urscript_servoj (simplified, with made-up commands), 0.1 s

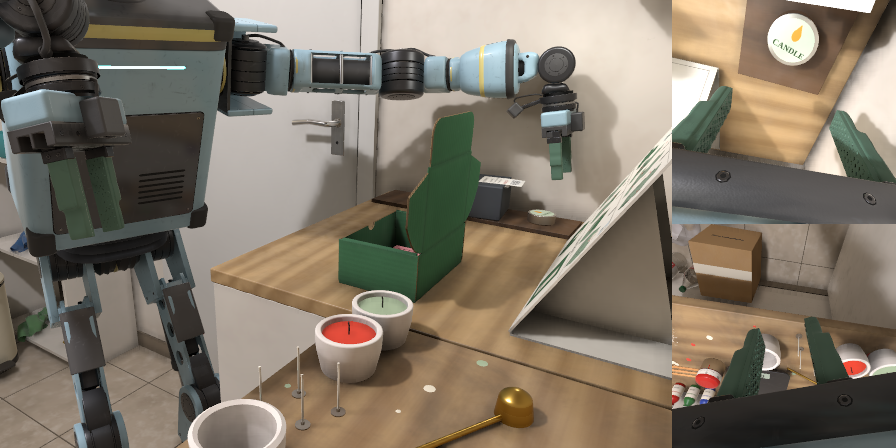R joints 111 40 -76 109 79 -94 26, 521 -163 1029, 27 5 -96, -64 76 -14, 36. L joints 104 67 -67 39 79 -86 -10, 499 735 976, 18 5 -98, -34 94 -1, 87. Torso joints 433. Base. Camera 1050 -275 1185, -75 58 -30, 61 79 1
right: servoj([1.9363, 0.6930, -1.3233, 1.8979, 1.3718, -1.6397, 0.4541])
right: rq_move(171)
left: servoj([1.8218, 1.1680, -1.1687, 0.6765, 1.3748, -1.4997, -0.1693])
left: rq_move(54)
set_torso([0.433])
set_base([0.000, 0.000, 0.0000])

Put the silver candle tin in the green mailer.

left: servoj([1.8044, 1.1757, -1.1675, 0.6907, 1.3825, -1.4988, -0.1624])
set_base([0.000, 0.000, 0.0001])
